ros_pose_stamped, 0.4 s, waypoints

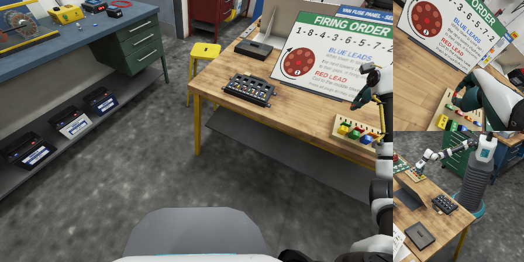R 514 -614 118, 1 -1 -100, 81 -58 1, 5, tips 15 33 125, 16 62 125, 6 45 63, -10 43 56, -22 42 51. Base. Camera 101 -7 531, 59 0 -81, -1 -100 0
pose: {position: {x: 0.5139, y: -0.6140, z: 0.1176}, orientation: {x: 0.889, y: 0.458, z: 0.002, w: 0.007}}
gripper: {position: 0.0052}
thumb: {thumb_x: 0.0154, thumb_y: 0.0331, thumb_z: 0.1246}
index: {index_x: 0.0158, index_y: 0.0620, index_z: 0.1254}
middle: {middle_x: 0.0062, middle_y: 0.0447, middle_z: 0.0629}
ring: {ring_x: -0.0104, ring_y: 0.0433, ring_z: 0.0555}
little: {little_x: -0.0220, little_y: 0.0419, little_z: 0.0507}
base: {forward: 0.0000, left: 0.0000, turn_left: 0.000}

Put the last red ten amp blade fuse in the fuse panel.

pose: {position: {x: 0.5857, y: -0.4801, z: 0.1246}, orientation: {x: 0.884, y: 0.467, z: 0.006, w: 0.009}}
gripper: {position: 0.0000}
thumb: {thumb_x: 0.0170, thumb_y: 0.0461, thumb_z: 0.1205}
index: {index_x: 0.0176, index_y: 0.0491, index_z: 0.1215}
middle: {middle_x: 0.0062, middle_y: 0.0447, middle_z: 0.0628}
ring: {ring_x: -0.0106, ring_y: 0.0437, ring_z: 0.0553}
little: {little_x: -0.0213, little_y: 0.0411, little_z: 0.0509}
